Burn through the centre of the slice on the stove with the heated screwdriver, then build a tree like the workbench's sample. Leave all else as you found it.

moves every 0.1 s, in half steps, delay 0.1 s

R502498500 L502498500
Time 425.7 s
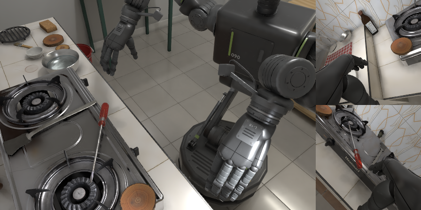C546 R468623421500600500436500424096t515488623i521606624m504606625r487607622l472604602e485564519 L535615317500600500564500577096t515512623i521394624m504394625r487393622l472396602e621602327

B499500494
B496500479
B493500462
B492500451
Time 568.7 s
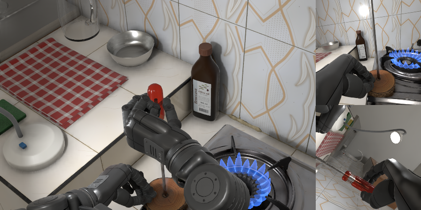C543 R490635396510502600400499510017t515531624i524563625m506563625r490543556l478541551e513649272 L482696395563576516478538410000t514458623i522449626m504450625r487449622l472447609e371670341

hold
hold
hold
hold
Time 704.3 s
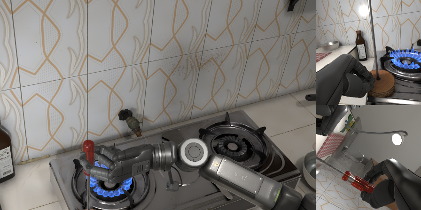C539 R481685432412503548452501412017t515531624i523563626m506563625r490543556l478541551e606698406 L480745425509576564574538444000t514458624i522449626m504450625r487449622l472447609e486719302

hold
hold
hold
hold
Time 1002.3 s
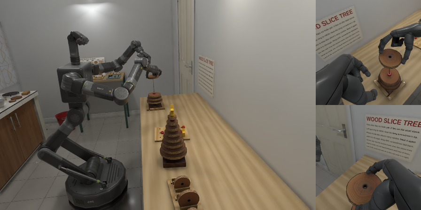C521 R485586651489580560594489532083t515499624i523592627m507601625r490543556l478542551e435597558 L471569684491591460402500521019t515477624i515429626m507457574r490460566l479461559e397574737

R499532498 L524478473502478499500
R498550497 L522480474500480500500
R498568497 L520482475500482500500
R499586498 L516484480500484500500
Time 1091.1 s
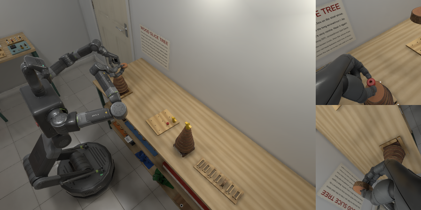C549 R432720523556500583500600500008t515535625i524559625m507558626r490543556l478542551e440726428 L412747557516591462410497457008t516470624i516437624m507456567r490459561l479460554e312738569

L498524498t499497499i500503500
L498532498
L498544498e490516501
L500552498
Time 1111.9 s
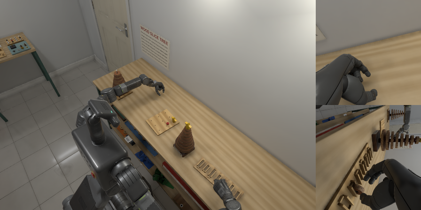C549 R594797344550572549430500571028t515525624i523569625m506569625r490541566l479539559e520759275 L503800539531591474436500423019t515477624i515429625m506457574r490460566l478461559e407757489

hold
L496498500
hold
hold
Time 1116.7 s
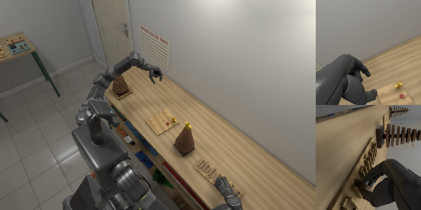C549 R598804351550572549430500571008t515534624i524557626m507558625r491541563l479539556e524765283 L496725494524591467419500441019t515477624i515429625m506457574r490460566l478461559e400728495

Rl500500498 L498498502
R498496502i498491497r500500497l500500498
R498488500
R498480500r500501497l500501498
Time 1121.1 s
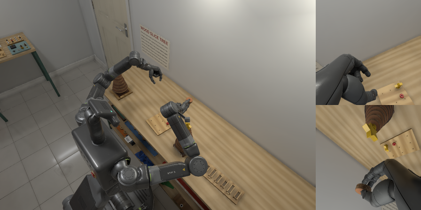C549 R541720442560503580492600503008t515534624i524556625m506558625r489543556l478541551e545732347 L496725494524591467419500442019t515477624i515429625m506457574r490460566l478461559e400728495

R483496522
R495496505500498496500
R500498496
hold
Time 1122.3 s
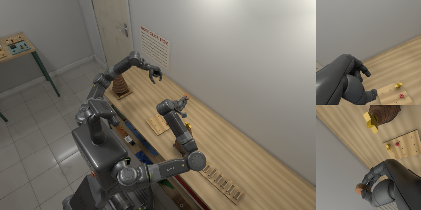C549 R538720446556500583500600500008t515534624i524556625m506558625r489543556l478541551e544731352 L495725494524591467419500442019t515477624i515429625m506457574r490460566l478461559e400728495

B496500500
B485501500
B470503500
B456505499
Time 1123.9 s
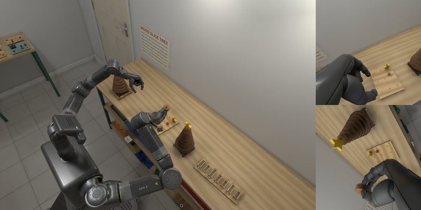C549 R507720424556500583500600500008t515534624i524556625m506558625r489543556l478541551e512730330 L465725473524591467419500442019t515477624i515429625m506457574r490460566l478461559e369728473

hold
hold
hold
hold
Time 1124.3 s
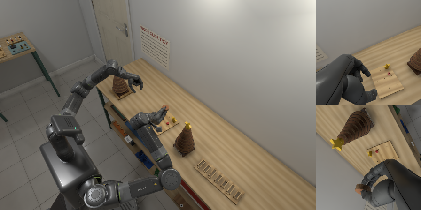C549 R506720424557500582500600500008t515533624i524556625m507558625r489543556l478541551e512730330 L464725472524591467419500442019t515477624i515429625m506457574r490460566l478461559e369728473

R513498477 L511508495500492500500
R529496459 L523522493500482500500
R543498447 L536534488500472500500
R547498443 L544540489500466500500
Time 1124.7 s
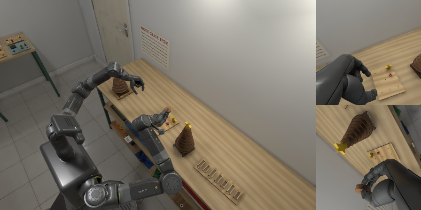C549 R510719419557500582500600500008t515533624i524556625m507558625r489543556l478541551e513731326 L468729472527591469424500435019t515477624i515429625m506457574r490460566l478461559e370729473

R545498447 L548544490500464500500
R538498454 L548548490500462500500
R521498472 L548548490502462500500
L550548490502462500500
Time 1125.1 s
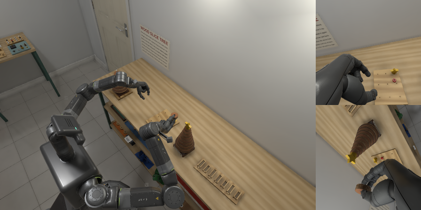C549 R519720408556500583500600500008t515533624i524556625m507558625r489543556l478541551e516733312 L479740470535591478447500415019t515477624i515429625m506457574r490460566l478461559e379732471

L550548490500462500500
L549548492500462500500
L550550490500462500500
L550548490500462500500
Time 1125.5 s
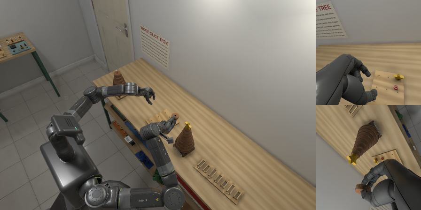C549 R519720408556500583500600500008t515533624i524556625m507558625r489543556l478541551e516733312 L489749469538591487469500405019t515477624i515429625m506457574r490460566l478461559e389735468

L550548490500460500500e566508468
L550548490502460500500
L550548490502462498500
L550548490500462500500
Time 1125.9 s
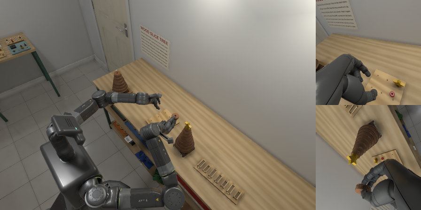C549 R519720408557500582500600500008t515533624i524556625m507558625r489543556l478541551e516733312 L500760468540591499497500400019t515477624i515429625m506457574r490460566l478461559e403737461

L550550490500462500500
L548548490500464500500
L539552493500468500500
L531556494500474498500
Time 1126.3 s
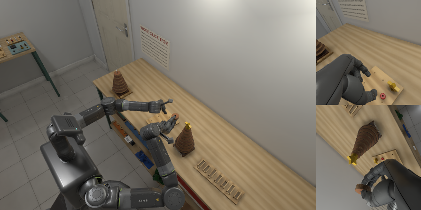C549 R520720408557500582500600500008t515533624i524556625m507558625r489543556l478541551e516733312 L511771466539592509523500403019t515477624i515429625m506457574r490460566l478461559e419740449

L521564496502482498500
L510570497502490500500
L502572500500496500500e510522481
Rt504515495m499495498 L498570500e503514492
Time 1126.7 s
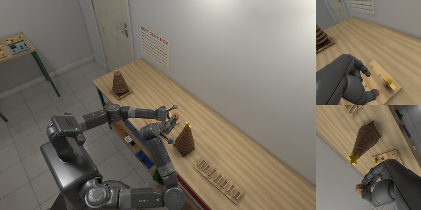C549 R520720408557500582500600500008t515533624i524556625m507558625r489543556l478541551e516733312 L515788465538592514535500406019t515477624i515429625m506457574r490460566l478461559e427746438

L498558500e503508494
L498548500e503506492
L498524500e503502494
L496506500
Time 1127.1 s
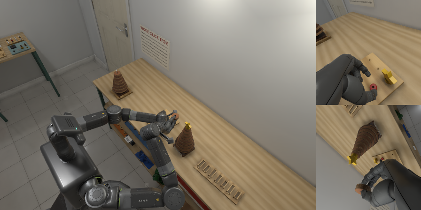C549 R520720408556500583500600500008t515534624i524556625m506558625r489543556l478541551e516733312 L516798466538591514535500406019t515477624i515429625m506457574r490460566l478461559e427747437

hold
hold
hold
hold
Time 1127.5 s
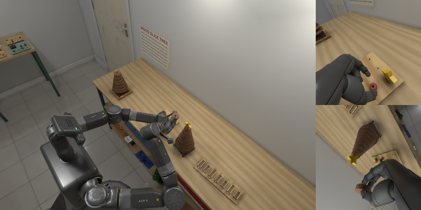C549 R520720408556500583500600500008t515534624i524556625m506558625r489543556l478541551e516733312 L515798465538591514535500406019t515477624i515429625m506457574r490460566l478461559e427747437

hold
R496498502
hold
hold
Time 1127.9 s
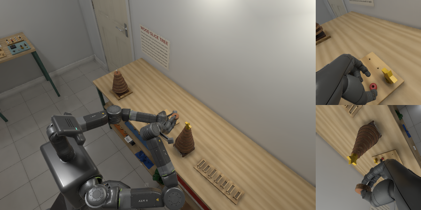C549 R520720408556500583500600500008t515534624i524556625m506558625r489543556l478541551e516733312 L515798465538591514535500406019t515477624i515429625m506457574r490460566l478461559e427747437

R496496502
hold
L496504502
R496498500 L496516504
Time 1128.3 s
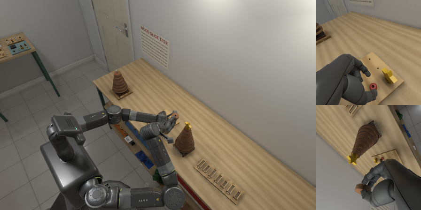C549 R519720408556500583500600500008t515534624i524556625m506558625r489543556l478541551e516733312 L515798465538591514535500406019t515477624i515429625m506457574r490460566l478461559e427747437

L495526505500498500500
L496530504
L496530504
L496528504
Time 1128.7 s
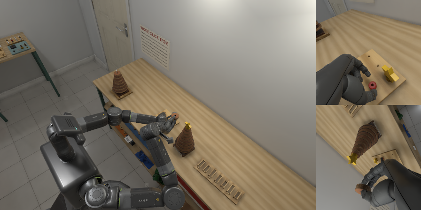C549 R519720408556500583500600500008t515534624i524556625m506558625r489543556l478541551e516733312 L515805466538592514535500406019t515477624i515429625m506457574r490460566l478461559e427750435

L498520502
L498514500
L496510500t500495500i499505500
L496506500t500493500i500508500
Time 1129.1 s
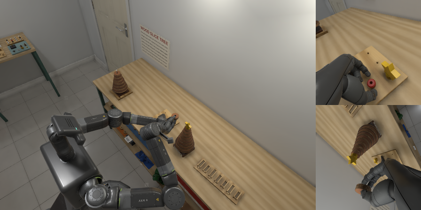C549 R519720408557500583500600500008t515534624i524556625m506558625r489543556l478541551e516733312 L515809467538591514535500406018t515477624i515430625m506457574r490460566l478461559e428752434

Lt500495499i500504499m500500499r500500499
Lt501491498i501507498m500500497r500500497l501500497
Lt501491498i501506498
Lt500492499m500500497r500500497l501499497
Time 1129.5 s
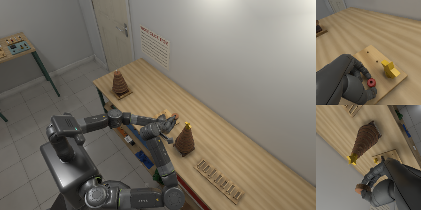C549 R519720408557500582500600500008t515534624i524556625m506558625r489543556l478541551e516733312 L515809466538591514535500406010t516472624i516437624m506457572r490460564l479461558e427752434

Lt500494499i500503500m500500497r500500497l501499498
Lm500500497r500500497l500500498
Lt500494499m500500497r500500497l500500498
Lt500493499i501504499m500500497l500500498
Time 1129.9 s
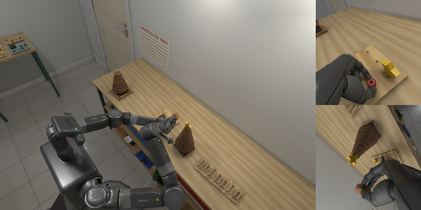C549 R519720408556500583500600500008t515534624i524556625m506558625r489543556l478541551e516733312 L515809466538591514535500406009t516471624i516438625m506456568r491460560l479461554e427752434

Lm500500497r500499498l500499498
Lm500499498
Lm500499498l500499499
L496498504t500493498r499499499
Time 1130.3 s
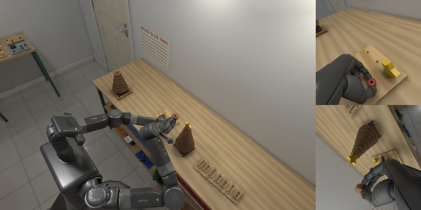C549 R519720408556500583500600500008t515534624i524556625m506558625r489543556l478541551e516733312 L515809466538591514535500406009t516471624i516438625m506456565r491459559l479459553e427752434

Rt503514496 L496490504
L496474502
L498456500t500496499i500503499m500500501r500499500
L498438500t500498500m500500502r500499501l500500501
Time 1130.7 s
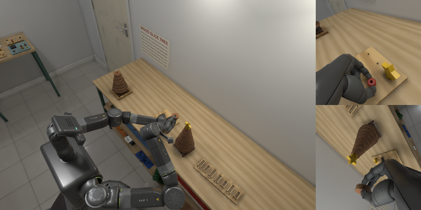C549 R519720408556500583500600500008t515533624i524556625m506557625r489543556l478541551e516733312 L515804467538591514535500406008t515470624i516437625m506455564r490459558l478459552e427751436

L498418500m500501503r500500502l500500502e496458518
L496402500e498448520
L494396501500502500500t500496499l501501501e495448522
L488400503500508500500e487454529
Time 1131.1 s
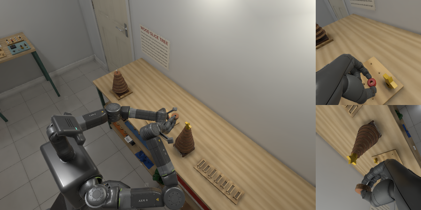C549 R519720408556500583500600500008t515533624i524556625m506557625r489543556l478541551e516733312 L515786467538591514535500406009t515471624i516437625m507457567r490459560l478459554e426741440

Rm500496499 L481410504500514500500e473462537
L473424505500522500500e456466549
L463438506500532500500
L457448509500538500500
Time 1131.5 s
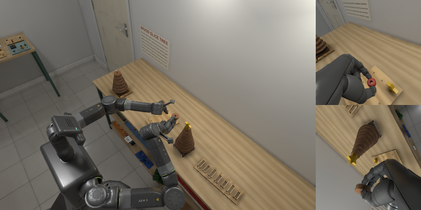C549 R519720408556500583500600500008t515533624i524556625m506558626r489543556l478541551e516733312 L510769467540591508519501402008t515470624i516437625m507457567r490459560l479460554e417734451

L455452509498540500500
L457450507498540500500
L457448507500540500500
L457450507500538500500
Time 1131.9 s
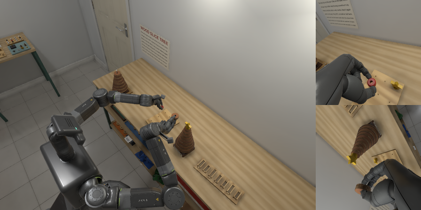C549 R519720408556500583500600500008t515533624i524556625m506558626r489543556l478541551e516733312 L501759469540591496490500400008t515470624i516437625m507457567r490459560l479460554e403731462

L457452507500540500500
L457452507500540500500
L459452507500540500500e437484525
L459450507498540500500
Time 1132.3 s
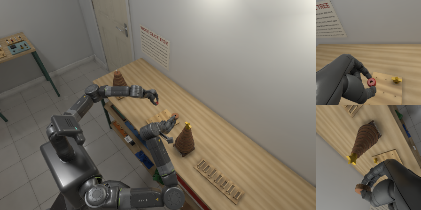C549 R519720408556500583500600500008t515533624i524556625m506558626r489543556l478541551e516733312 L493751470538591487466501406008t515470624i516437625m506457567r490459560l479460554e393729467

L459450507498540500500
L459450507500540500500
L459450507500540500500t501497500m500500501l500500501
L459450507500540500500
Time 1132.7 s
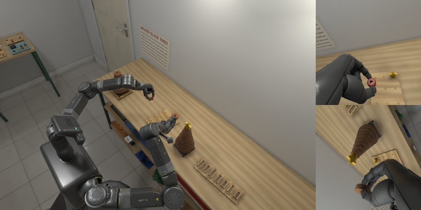C549 R519720409556500583500600500008t515533624i524556625m506558626r489543556l478541551e516733312 L484739471532591475437500422008t515470624i516437625m507457567r490459560l479460554e379726471

L459450505500540500500
L459450505500540500500
L459452505500538500500
L463458504500534500500
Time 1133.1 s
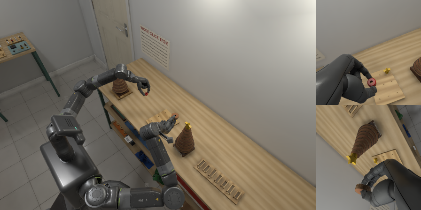C549 R519720409556500583500600500008t515533624i524556625m506558626r489543556l478541551e516733312 L476730472525591467420500440008t516470625i516437625m507457568r490459560l478460555e375725472

L470462502500530500500
L480474500500522500500
L490486499
hold
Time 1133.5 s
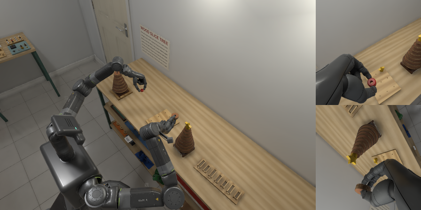C549 R519720409556500583500600500008t515533624i524556625m506558626r489543556l478541551e516733312 L470724473518591463410500457008t516470625i516437625m507457568r490459560l478460555e374723472

hold
hold
hold
hold
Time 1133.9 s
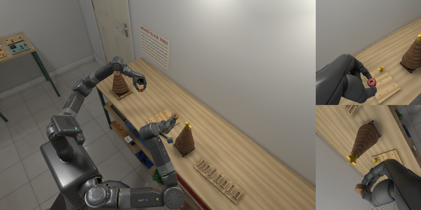C549 R519720409556500583500600500008t515533624i524556625m506558626r489543556l478541551e516733312 L470724473518591463410500457008t516470625i516437625m507457568r490459560l478460555e374723472

L500500496
hold
hold
hold
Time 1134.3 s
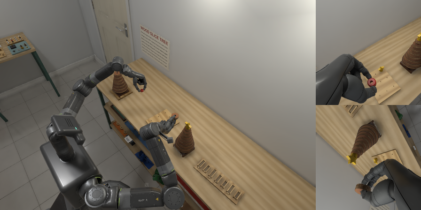C549 R519720409556500583500600500008t515533624i524556625m506558626r489543556l478541551e516733312 L470724473518591463410500457008t516470625i516437625m507457568r490459560l478460555e374723472

R484498514
R468498532
R458498545
R456496547
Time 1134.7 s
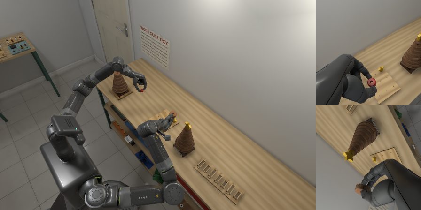C549 R515720413557500583500600500008t515533624i524556625m506558626r489543556l478541551e515733316 L471724473518591463410500457008t516470625i516437625m507457568r490459560l478460555e374723472

R456496545
R463496538
R477496521 L498496496
hold
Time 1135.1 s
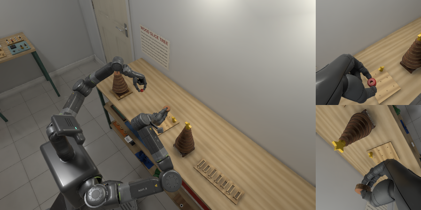C549 R507719423556500583500600500008t515533624i524556625m506558626r489543556l478541551e513730328 L470724473518591463410500457008t516470625i516437625m507457568r490459560l478460555e374723472

hold
hold
hold
hold
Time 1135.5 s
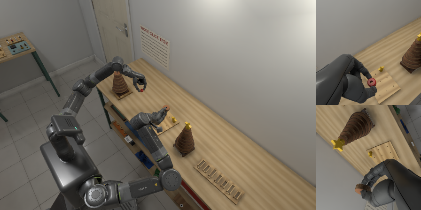C549 R507719423557500582500600500008t515533624i524556625m506558626r489543556l478541551e512730329 L470724473518591463410500457008t516470625i516437625m507457568r490459560l478460555e374723472

R501498494
hold
hold
Rt502514496m500495497
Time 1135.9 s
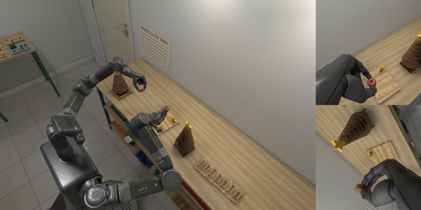C549 R507719422556500583500600500008t515533624i524556625m506558626r489543556l478541551e513730329 L470724473518591463410500457008t516470625i516437625m507457568r490459560l478460555e374723472

hold
hold
B500503500
B501510500
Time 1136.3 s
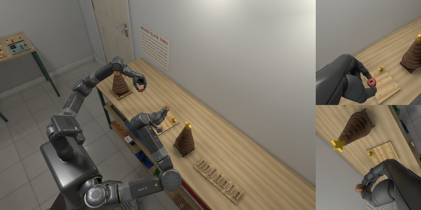C549 R507719422556500583500600500008t515533625i524555625m507557625r489543556l478541551e513730329 L470724473518591463410500457008t516470625i516437625m507457568r490459560l478460555e374723472

B501518500
B502525500
B502532500
B503539500
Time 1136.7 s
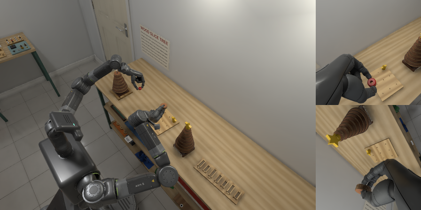C549 R502719429556500583500600500008t515533625i524555625m507557625r489543556l478541551e509730334 L466724479518591464410500457008t516470625i516437625m507457568r490459560l478460555e370723477

B503545500
B503550500
B504555500
Lt500496499i500503500 B504559500
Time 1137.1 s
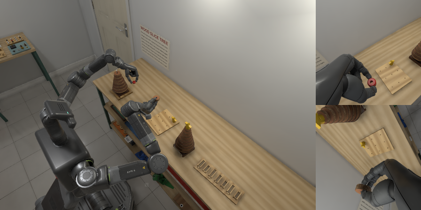C549 R491719445556500583500600500008t515533625i524555625m507557625r489543556l478541551e498730349 L454724495518591463410500457008t516470625i516437625m507457568r490459560l478460555e359723492

B505563500
B505565500
B505566499
B504567500
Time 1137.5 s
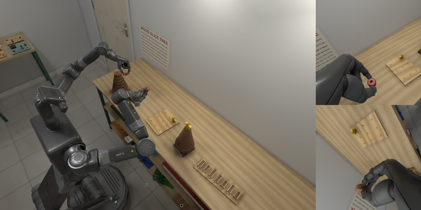C549 R475719467556500583500600500008t515533625i524555625m507557625r489543556l478541551e482730370 L438724517518591463410500457008t516470624i515436625m507457568r490459560l478460555e344723513

Rt504515496m499496499 B504568500
B504566500
B505564500
B505560500
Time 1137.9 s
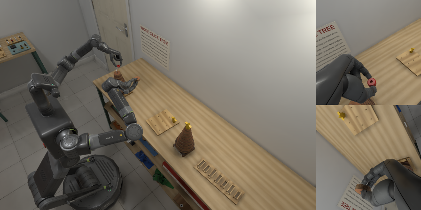C549 R457719489557500582500600500008t515533625i524556625m506558626r489543556l478541551e465730393 L421724540518591463410500457008t516470624i515436625m507457568r490459560l478460555e326723536

B504556500
B503552499
B503547500
B503541500
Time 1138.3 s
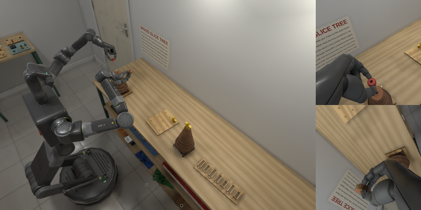C549 R444719508557500582500600500008t515533625i524556625m506558626r489543556l478541551e451730412 L407724558518591463410500457008t516470624i515436625m507457568r490459560l478460555e312723556

B503535500
Lt500496499i500505499 B502528500
B501521500
B501514500
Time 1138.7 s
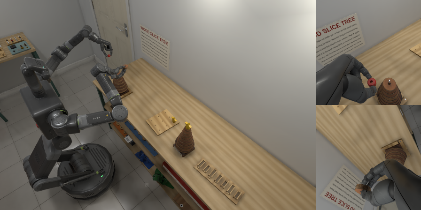C549 R435719520557500582500600500008t515533625i524556625m506558626r489543556l478541551e441730425 L399724570518591463410500457008t516470624i515437625m507457568r490459560l478460555e303723568

hold
hold
hold
hold
